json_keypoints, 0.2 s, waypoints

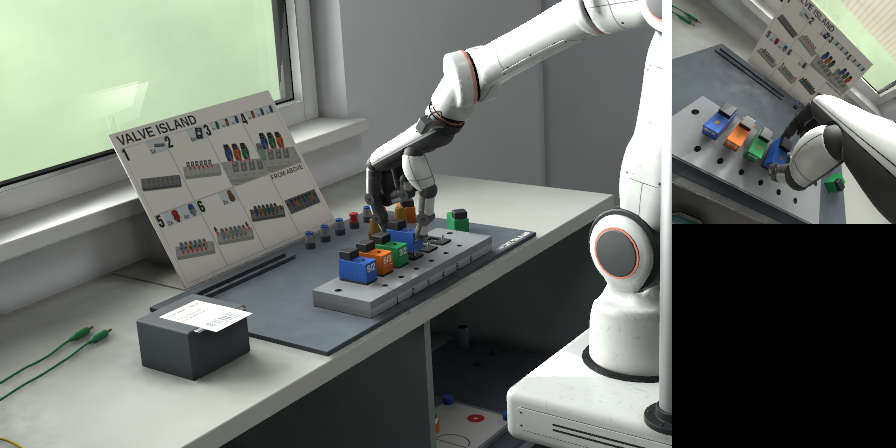R 507 -42 92, 0 0 -100, 100 0 0, 31, tips 21 30 177, 22 100 178, 9 64 90, -14 60 80, -31 59 72. Base. Camera -564 1422 656, 61 -74 -29, -78 -62 -8
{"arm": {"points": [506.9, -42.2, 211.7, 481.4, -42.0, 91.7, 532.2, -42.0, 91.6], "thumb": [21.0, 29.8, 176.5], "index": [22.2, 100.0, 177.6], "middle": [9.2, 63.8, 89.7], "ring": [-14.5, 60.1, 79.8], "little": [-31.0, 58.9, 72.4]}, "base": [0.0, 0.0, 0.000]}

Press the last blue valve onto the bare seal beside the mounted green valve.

{"arm": {"points": [507.0, -42.1, 211.5, 489.2, -41.9, 91.6, 524.6, -41.9, 91.5], "thumb": [26.0, 69.8, 164.5], "index": [26.6, 63.0, 165.6], "middle": [9.2, 63.8, 88.7], "ring": [-14.5, 61.1, 78.8], "little": [-30.1, 58.5, 72.8]}, "base": [0.0, -0.1, 0.000]}
